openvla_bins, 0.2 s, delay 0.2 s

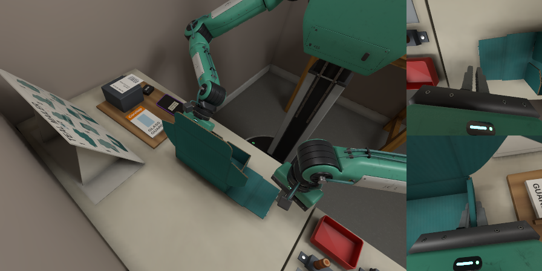R -65 38 744, -46 85 26, -79 -52 32, 10. L 228 187 591, -5 64 76, -59 -64 50, 8. Base. Camera 626, 6 -64 -77

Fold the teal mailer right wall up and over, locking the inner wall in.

128 128 128 128 128 128 16 128 128 128 128 127 128 20 128 128 128
